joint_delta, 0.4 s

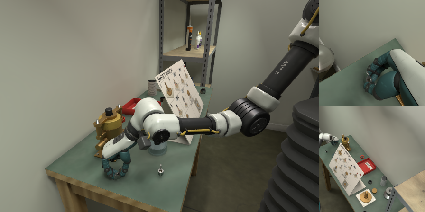R joints 21 10 79 -1 -65 17, 558 -335 16, 0 0 -100, 95 -30 0, 8, tips 16 33 124, 24 58 125, 6 55 126, -10 43 56, -22 42 51. Torso joints 457. Base. Camera 608 93 434, -37 -83 -41, -91 40 1

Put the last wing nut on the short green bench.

R503500498500500500492t501513496i498493497m500494497r500500500l500500500 B500500500
